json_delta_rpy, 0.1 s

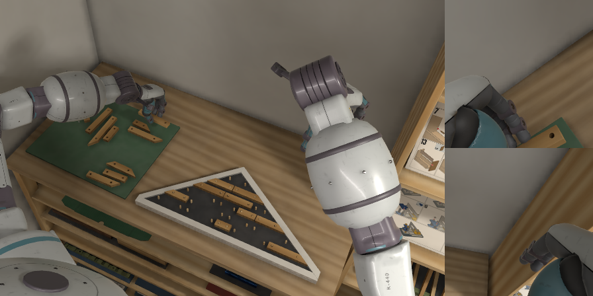R 716 60 568, 0 0 -100, 100 0 0, 119, tips 21 -14 152, 30 130 154, 6 130 155. L 653 728 80, -1 1 -100, -92 -39 0, 19, tips 21 -37 153, 34 -75 155, 9 -77 155. Base. Camera 54 -342 1391, 41 48 -78, 78 -62 3

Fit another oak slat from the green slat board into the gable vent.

{"left": {"position": {"x": -1.2, "y": -27.7, "z": 1.3}, "rotation": {"roll": 0.1, "pitch": -0.1, "yaw": 0.3}, "grip": 0.03}}
